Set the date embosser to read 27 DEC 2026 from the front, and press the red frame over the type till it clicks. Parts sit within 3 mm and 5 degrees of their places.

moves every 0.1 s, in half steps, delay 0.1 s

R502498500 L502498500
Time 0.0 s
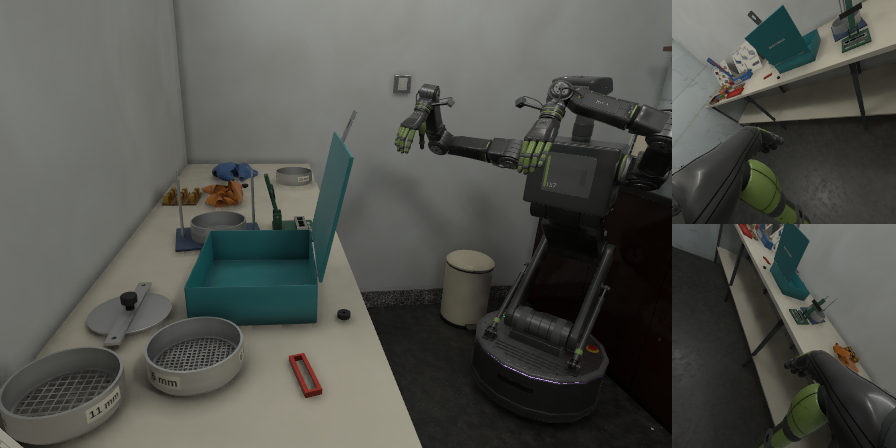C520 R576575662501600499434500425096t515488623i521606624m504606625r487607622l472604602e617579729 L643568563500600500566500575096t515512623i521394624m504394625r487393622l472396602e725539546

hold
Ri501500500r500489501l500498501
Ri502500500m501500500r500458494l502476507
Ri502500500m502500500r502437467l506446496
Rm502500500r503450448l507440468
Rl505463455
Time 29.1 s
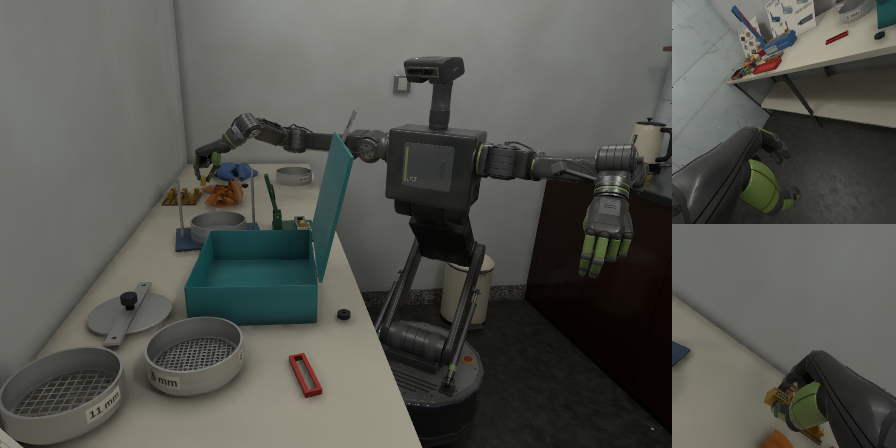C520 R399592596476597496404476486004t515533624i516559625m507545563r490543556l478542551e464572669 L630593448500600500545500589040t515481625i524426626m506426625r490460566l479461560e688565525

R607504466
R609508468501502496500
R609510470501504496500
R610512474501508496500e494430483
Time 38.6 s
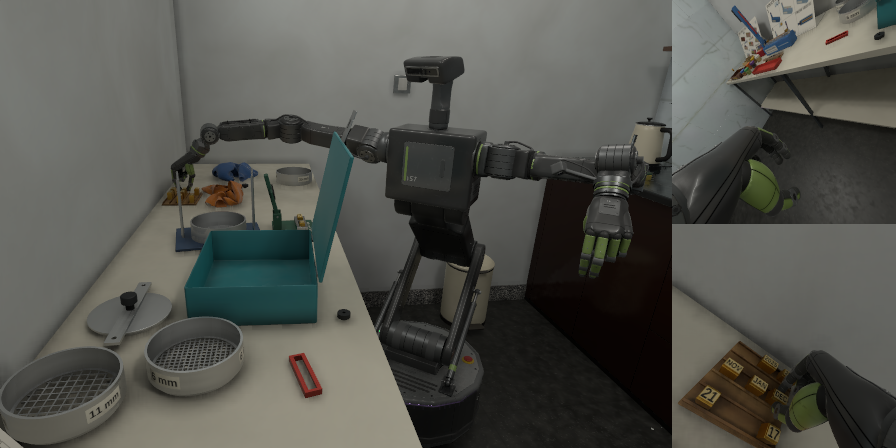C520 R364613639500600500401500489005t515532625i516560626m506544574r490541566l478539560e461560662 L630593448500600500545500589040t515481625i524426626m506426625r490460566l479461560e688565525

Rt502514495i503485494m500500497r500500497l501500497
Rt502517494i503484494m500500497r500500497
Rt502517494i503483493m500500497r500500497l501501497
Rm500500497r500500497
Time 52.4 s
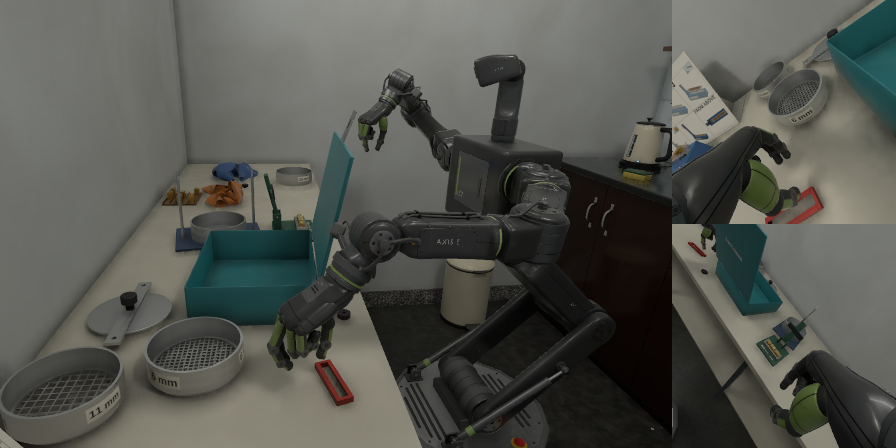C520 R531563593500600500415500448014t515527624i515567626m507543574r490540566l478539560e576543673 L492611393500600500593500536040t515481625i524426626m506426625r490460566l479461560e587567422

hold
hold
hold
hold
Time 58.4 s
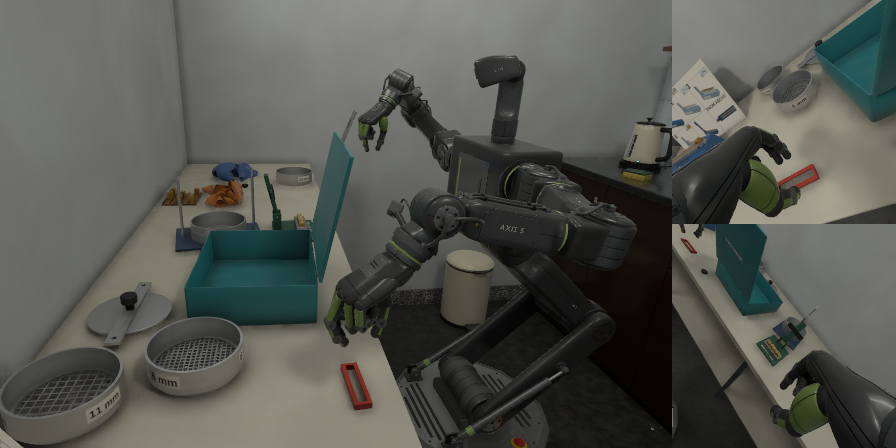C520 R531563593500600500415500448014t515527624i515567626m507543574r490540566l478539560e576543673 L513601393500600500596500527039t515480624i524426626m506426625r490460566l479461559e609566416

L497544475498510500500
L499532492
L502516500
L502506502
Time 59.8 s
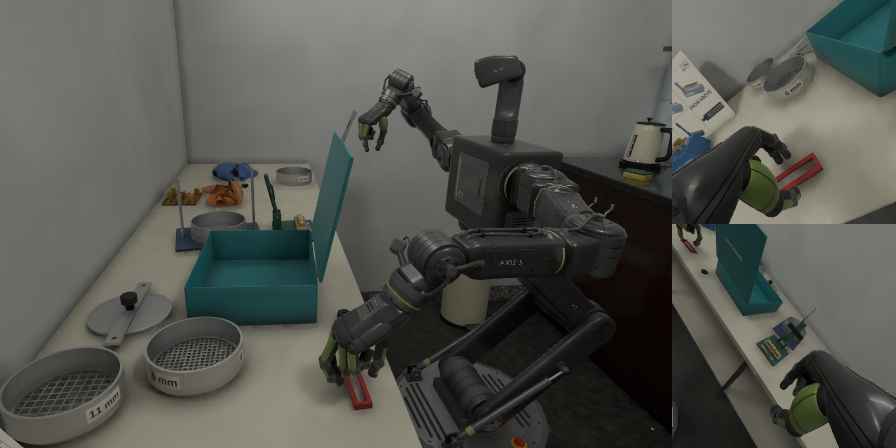C520 R531563593500600500415500448014t515527624i515567626m507543574r490540566l478539560e576543673 L512615388500600501598500521040t515481624i524426626m506426625r490460566l479461559e607570416

L502516502
L500508500
hold
hold
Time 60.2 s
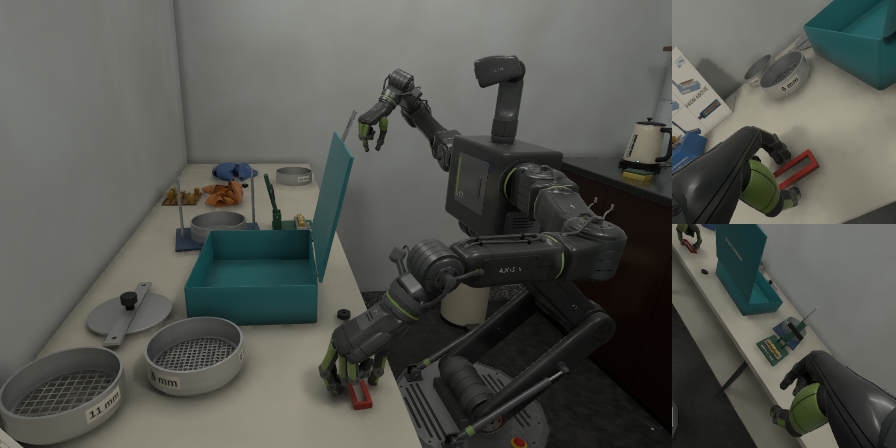C520 R531563593500600500415500448014t515527624i515567626m507543574r490540566l478539560e576543673 L513618388500600501598500521040t515481624i524426626m506426625r490460566l479461559e607571416

Li500499499
Lt500494500i500507499m500505500
Li500506500
Lm500505500
Lt500496500i500505500m500505500
Lt500496500i500506500m500505500
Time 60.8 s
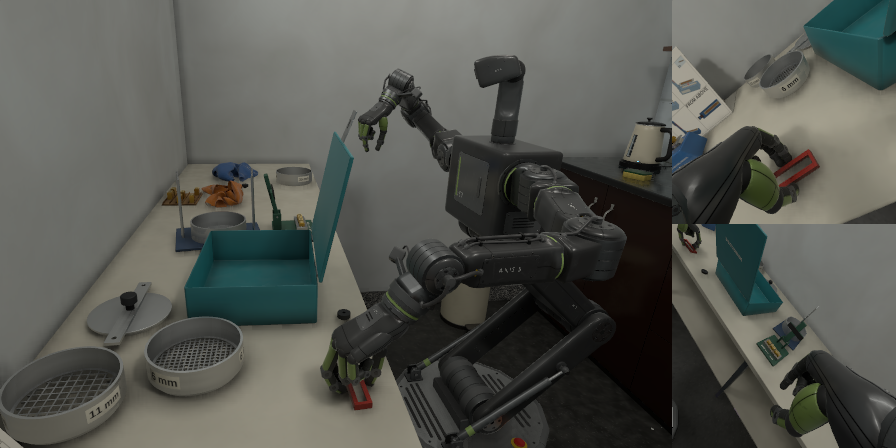C520 R531563593500600500415500448014t515527624i515567626m507543574r490540566l478539560e576543673 L512618388500600501598500521029t515475624i524432626m506430625r490460566l479461559e607571416

Lt500496500i500506500m500505500
Lt500501500i499500500m500503500
Lt501488497i499505498m500504498r500500499l500500499
Lt502477493i498510496m500508496r500500497l500500498
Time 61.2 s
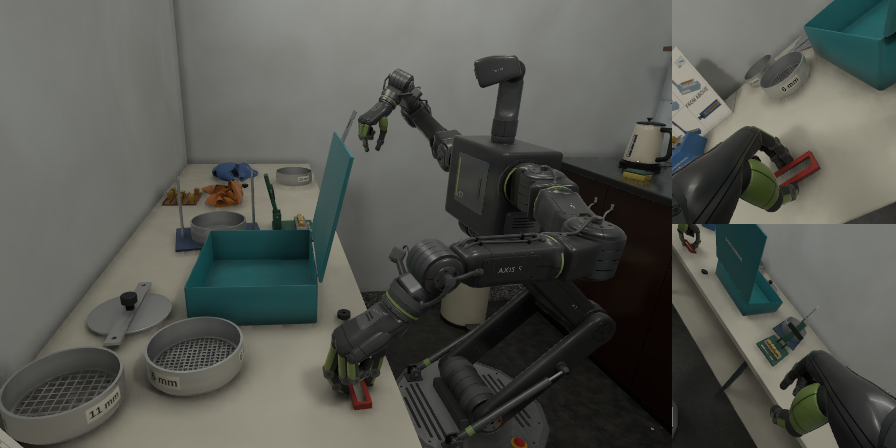C520 R531563593500600500415500448014t515527624i515567626m507543574r490540566l478539560e576543673 L512618388500600501598500521025t515475625i524435626m506435626r490460566l479461559e607571416

Lt503469489i498514495m499512494l500500497
Lt503471490r500500497
Li498515495m499513495r500500497l501499497
Lr500500497
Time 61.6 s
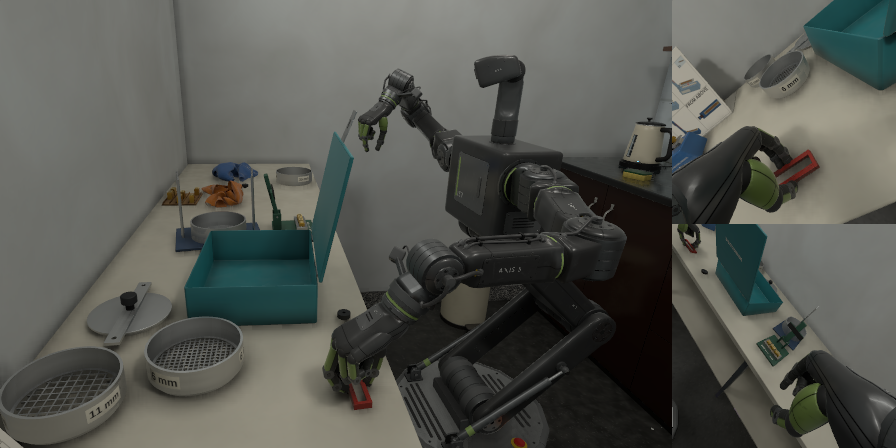C520 R531563593500600500415500448014t515527624i515567626m507543574r490540566l478539560e576543673 L512618388500600501598500521022t515472624i523436625m506435625r490460563l479461557e607571416

Lr500500497l500499498
Lr500500497l500500498
L502494502
L501478504r499499498l500499498
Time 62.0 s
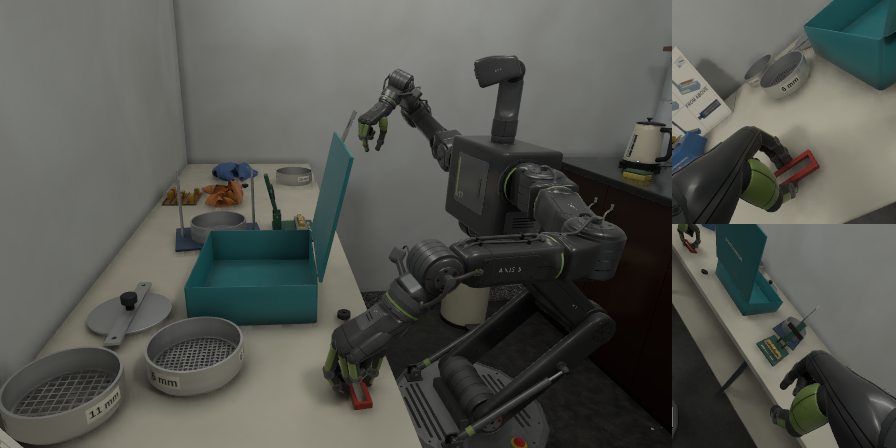C520 R531563593500600500415500448014t515527624i515567626m507543574r490540566l478539560e576543673 L512618388500600501598500521022t515473624i523436625m506436625r491460559l479460554e607571416

L502460512500498500500
L509460539500494500500
Re500500500 L515470569500492500500r500499499l500499499e535484494
L520482591498490500500
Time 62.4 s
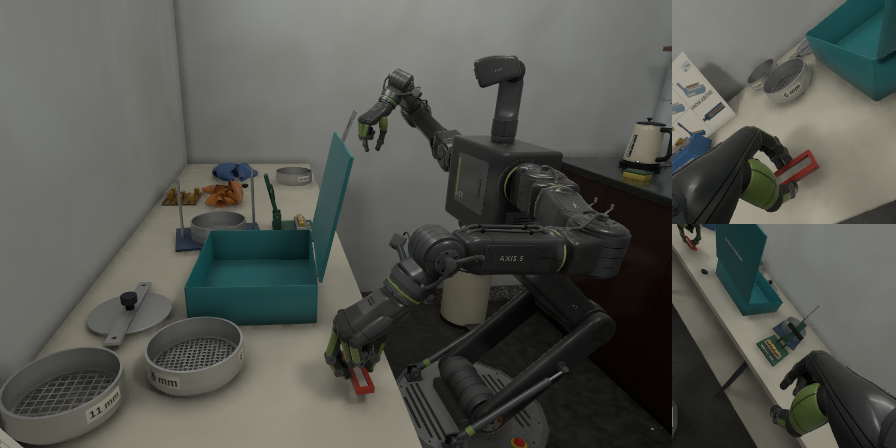C520 R531563593500600500415500448014t515527624i515567626m507543574r490540566l478539560e576543673 L513612392500600501597500523022t515473624i523436625m506436625r490459557l478459552e609569416

L523488602500488500500
L521492606500490500500t502472490m500512495r500499499
L514494607500490500500
L508496608500492498500
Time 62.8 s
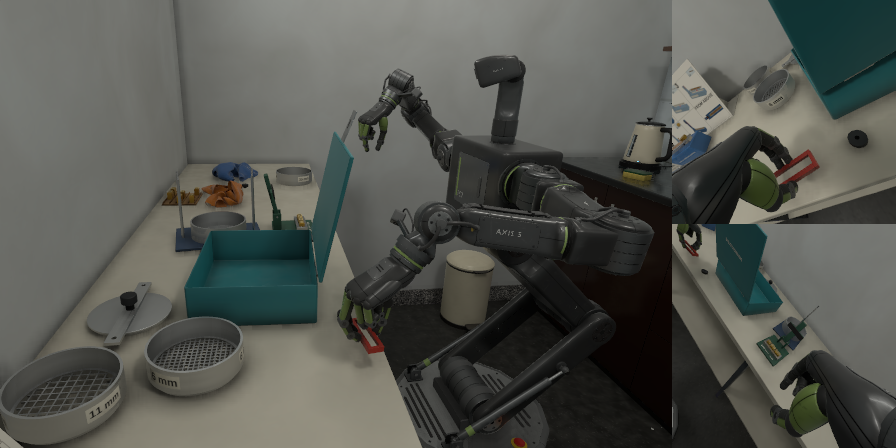C520 R531563593500600500415500448014t515527624i515567626m507543574r490540566l478539560e576543673 L518609413500600499595501531022t515473624i523436625m506436625r490458556l478458551e616568415

L502496609502494498500
L496498608502496498500
L494500606500496500500e448492509
L490502606
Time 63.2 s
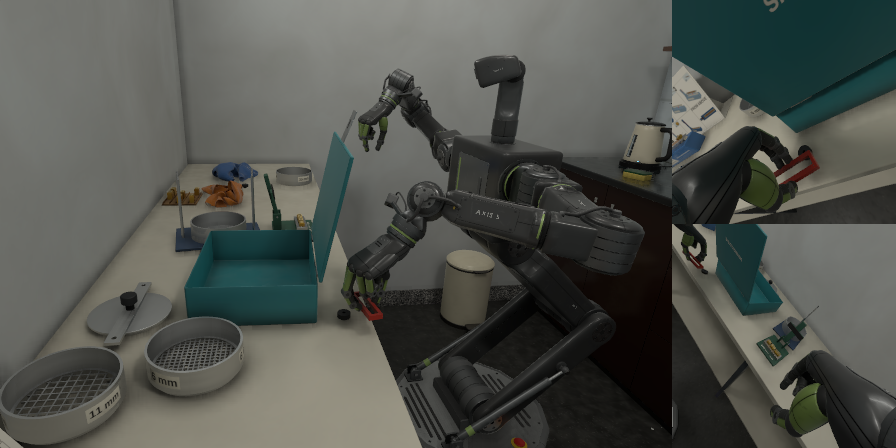C520 R531563593500600500415500448014t515527624i515567626m507543574r490540566l478539560e576543673 L518609437500600500593500536022t515473624i523436625m506435625r490458556l478458551e611568415

L488500605502498500500
L488500607502498498500
L488500605
L488500605e414488537
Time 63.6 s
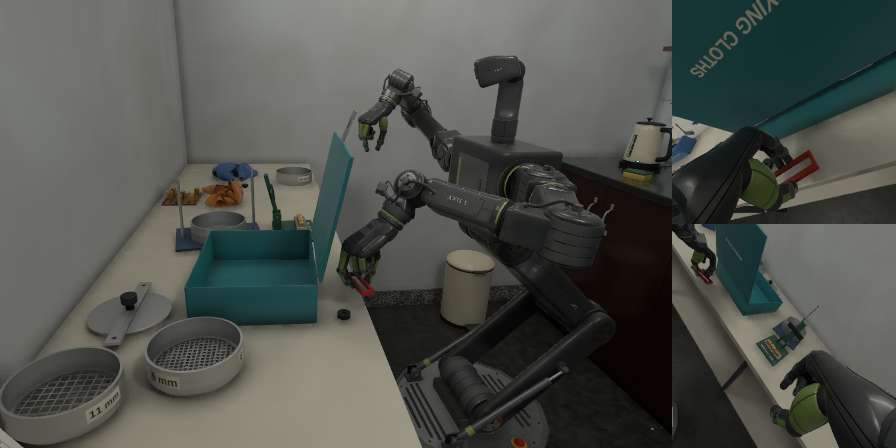C520 R531563593500600500415500448014t515527624i515567626m507543574r490540566l478539560e576543673 L516609460500600500593500538022t515473624i523436625m506435625r490458556l478458551e596566419

L488500605
L488498605
L488498605500502500500
L486498605
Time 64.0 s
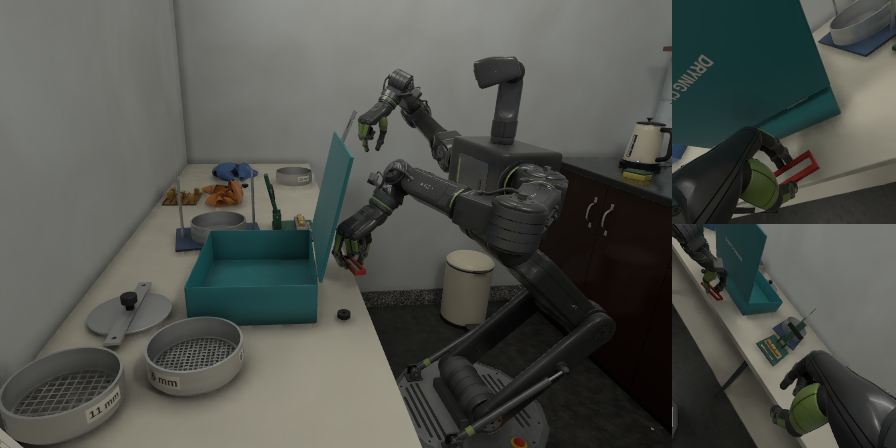C520 R531563593500600500415500448014t515527624i515567626m507543574r490540566l478539560e576543673 L513609483500600500593500538022t515473624i523436625m506435625r490458556l478458551e577565428

L487498603500502500500e422490573
L487498603
L487496603502502500500
L481496602502504500500
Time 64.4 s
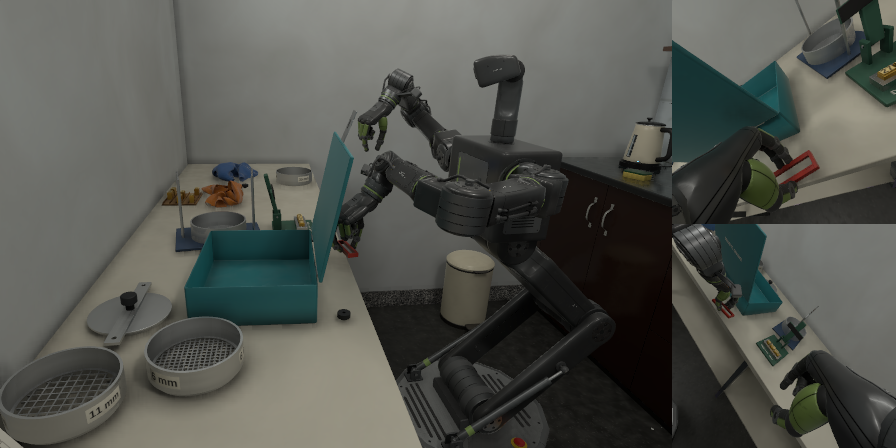C520 R531563593500600500415500448014t515527624i515567626m507543574r490540566l478539560e576543673 L509609507500600500593500536022t515473624i523436625m506435625r490458556l478458551e560563444

L471492599500506502500e448492592
L461488596500508502500t504472490r500499500e456490591
L452484591502510500500e464492588
L443484583504510501500e473492581
